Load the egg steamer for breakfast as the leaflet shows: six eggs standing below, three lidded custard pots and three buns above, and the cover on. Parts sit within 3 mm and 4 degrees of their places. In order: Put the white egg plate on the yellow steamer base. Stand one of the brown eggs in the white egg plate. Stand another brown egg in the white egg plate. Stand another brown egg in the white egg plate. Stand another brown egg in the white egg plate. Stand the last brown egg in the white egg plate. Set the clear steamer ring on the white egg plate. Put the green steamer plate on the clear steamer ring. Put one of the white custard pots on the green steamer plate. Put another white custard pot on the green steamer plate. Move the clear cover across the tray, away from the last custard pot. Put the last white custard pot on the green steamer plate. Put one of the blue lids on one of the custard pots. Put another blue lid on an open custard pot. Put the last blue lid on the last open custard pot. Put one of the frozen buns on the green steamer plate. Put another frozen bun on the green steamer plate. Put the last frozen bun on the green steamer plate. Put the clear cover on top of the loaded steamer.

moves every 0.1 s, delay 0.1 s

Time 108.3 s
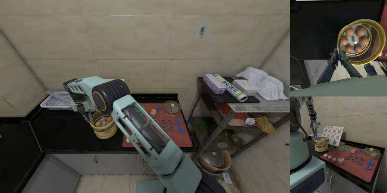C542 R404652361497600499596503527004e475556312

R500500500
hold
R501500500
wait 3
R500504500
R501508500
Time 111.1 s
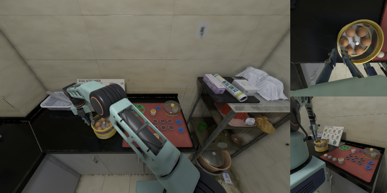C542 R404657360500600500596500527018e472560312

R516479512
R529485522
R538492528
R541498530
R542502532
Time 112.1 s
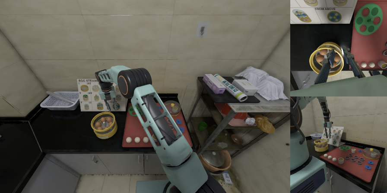C542 R443652390500600500596500527032e495552325

R541514530
R540516530
R540518531
R540519530
R538521528
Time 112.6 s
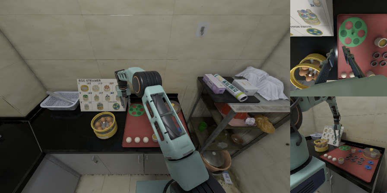C542 R463660405500600500596500527032e503558332

R535523526
R528522521
R521518516
R513512510
R508508506
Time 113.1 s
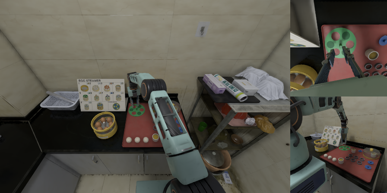C542 R480671417500600500596500527032e510572340

R503503503
R502502501
hold
hold
hold
hold
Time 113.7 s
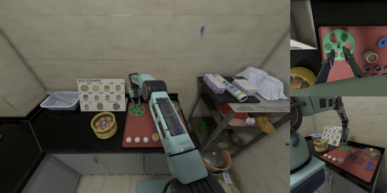C542 R481673417500600500596499527032e511573340

hold
R500505500
R500512500
R500519500
R500521501
R500517500
R500511500
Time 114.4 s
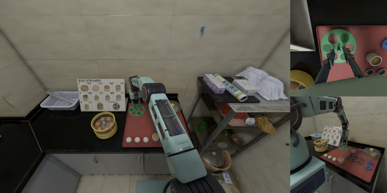C542 R481681418501600500596499527032e510579341

R500505500
hold
hold
hold
R500500500500500500468
hold
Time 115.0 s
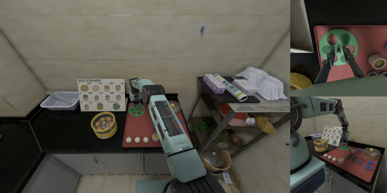C542 R481683418500600500596499527032e510579342

hold
hold
hold
hold
R500497500
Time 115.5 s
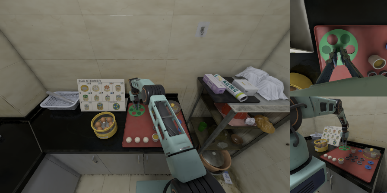C542 R481683418500600500596499527013e510579342

R500492500
R500482500
R499473498
R494464494
R486459487
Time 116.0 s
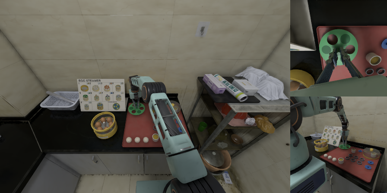C542 R481676417500600501596499527013e511574340

R478461481
R473465476
R470472472
R466476469
R465481469
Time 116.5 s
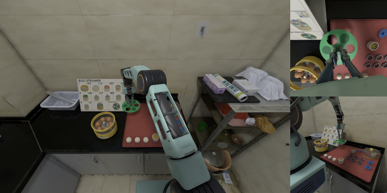C542 R468656406500600501596499527013e506555332

R464483467
R464487467
R463490467
R463494467
R463497466
